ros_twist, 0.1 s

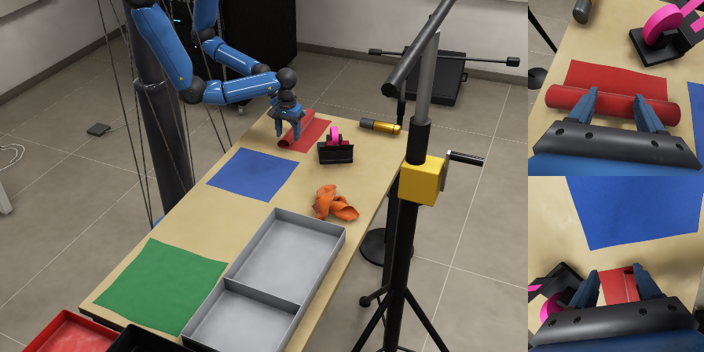R 445 9 90, 0 0 -100, -100 0 0, 60. L 410 172 58, 68 0 -74, 0 -100 0, 64. Base. Camera 1190 -1476 1165, -40 69 -60, 89 46 -6

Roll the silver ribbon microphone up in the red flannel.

right_twist: {linear: {x: 0.000, y: 0.000, z: 0.000}, angular: {x: 0.00, y: 0.00, z: 0.00}}
right_gripper: {position: 0.060}
left_twist: {linear: {x: 0.007, y: 0.000, z: 0.002}, angular: {x: 0.02, y: -0.12, z: -0.01}}
left_gripper: {position: 0.064}
cmd_vel: {linear: {x: 0.000, y: 0.000}, angular: {z: 0.00}}
